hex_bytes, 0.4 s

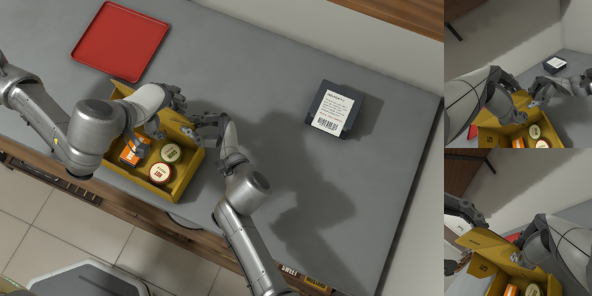R -84 1066 486, -86 31 40, 42 -3 91, 1, tips 15 31 134, 24 48 133, 6 49 134, -11 49 131. L -118 973 444, 21 98 2, -50 13 -86, 51, tips 13 -18 134, 25 -85 136, 6 -85 135, -11 -85 131. Base. Camera 1253, -1 93 37, 100 1 0

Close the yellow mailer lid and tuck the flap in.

80B7A180A7EE801762FFF82588379C7E87D47D37FD7C97E37FF7E87F87E49BA8D99B380683C889800800800801818802800810803800800800800800800
